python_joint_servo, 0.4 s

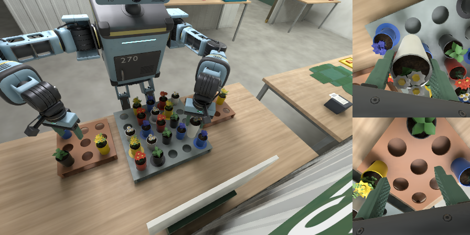R joints 125 71 -104 110 -86 88 -108, 440 -391 140, -1 1 -100, -56 -83 0, 67. L joints 114 11 -84 58 89 -98 13, 610 82 188, -1 0 -100, -56 -83 1, 50. Torso joints 448. Base. Camera 923 -218 708, -55 35 -76, 44 89 10
right.servo_j([2.176, 1.246, -1.808, 1.922, -1.498, 1.529, -1.876])
right.gripper.move(0.067)
left.servo_j([1.998, 0.191, -1.458, 1.011, 1.555, -1.706, 0.226])
left.gripper.move(0.050)
torso.move(0.448)
base.move(0.000, 0.000, 0.000)

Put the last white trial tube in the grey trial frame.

right.servo_j([2.140, 1.256, -1.836, 1.735, -1.520, 1.482, -2.073])
left.servo_j([1.881, 0.146, -1.496, 0.943, 1.481, -1.585, 0.197])
left.gripper.move(0.046)
